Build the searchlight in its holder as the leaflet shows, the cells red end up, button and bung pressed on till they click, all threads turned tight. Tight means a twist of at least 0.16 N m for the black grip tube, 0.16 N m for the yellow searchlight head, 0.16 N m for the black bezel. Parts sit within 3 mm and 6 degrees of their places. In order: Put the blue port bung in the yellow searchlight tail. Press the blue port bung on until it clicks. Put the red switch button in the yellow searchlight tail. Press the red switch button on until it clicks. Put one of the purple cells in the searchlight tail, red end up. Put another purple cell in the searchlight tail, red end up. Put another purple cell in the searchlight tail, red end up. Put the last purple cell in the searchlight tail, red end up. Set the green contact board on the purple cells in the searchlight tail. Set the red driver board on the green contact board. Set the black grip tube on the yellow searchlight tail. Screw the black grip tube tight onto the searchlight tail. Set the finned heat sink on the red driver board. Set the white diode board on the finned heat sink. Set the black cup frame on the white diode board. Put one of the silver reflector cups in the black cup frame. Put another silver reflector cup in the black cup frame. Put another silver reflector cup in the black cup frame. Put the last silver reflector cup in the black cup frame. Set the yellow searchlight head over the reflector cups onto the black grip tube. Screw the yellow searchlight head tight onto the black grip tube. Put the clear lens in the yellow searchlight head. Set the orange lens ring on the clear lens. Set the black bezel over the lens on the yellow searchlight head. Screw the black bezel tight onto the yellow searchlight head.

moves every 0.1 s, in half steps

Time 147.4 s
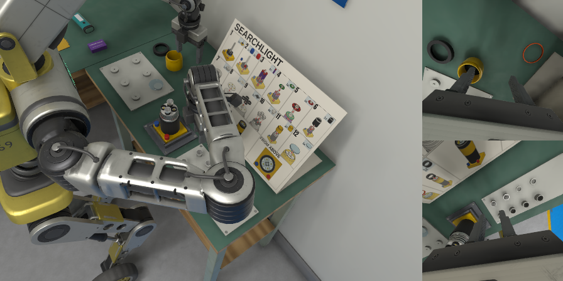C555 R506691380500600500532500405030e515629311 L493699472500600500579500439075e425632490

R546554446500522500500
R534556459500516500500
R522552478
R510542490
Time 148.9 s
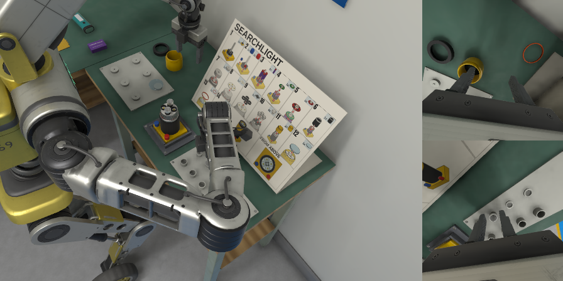C555 R512709372500600500523500403030e513638302 L493699472500600500579500439075e425632490

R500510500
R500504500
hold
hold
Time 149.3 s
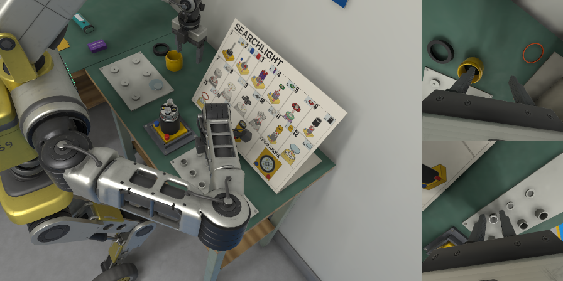C555 R512711372500600499523499403030e513639303 L493699472500600500579500439075e425632490

R500500500500500500484
hold
hold
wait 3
R500486500
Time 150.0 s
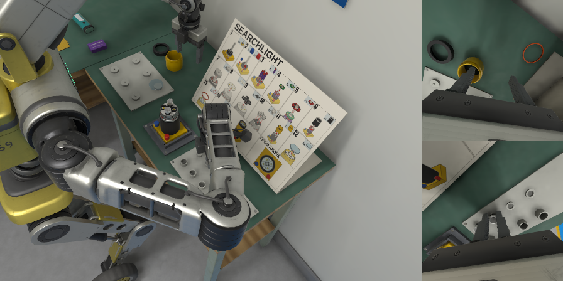C555 R512711372500600499523499403017e513639303 L493699472500600500579500439075e425632490

R496470503
R487450516501506498500
R471436532500514500500e509468525
R457432549500520500500e514466549
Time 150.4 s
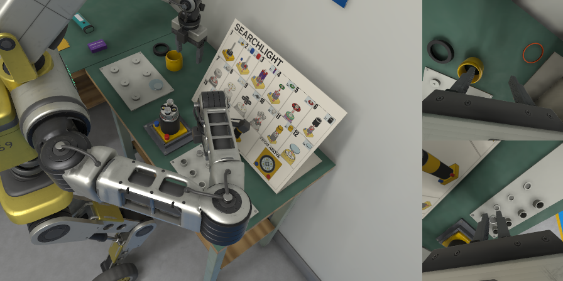C555 R510703375500600500520500402017e514635305 L493699472500600500579500439075e425632490

R446434559500524500500e515466563
R442436564500526500500e513464571
R443436562502526501500e507464575
R445438558502526501500e501462572
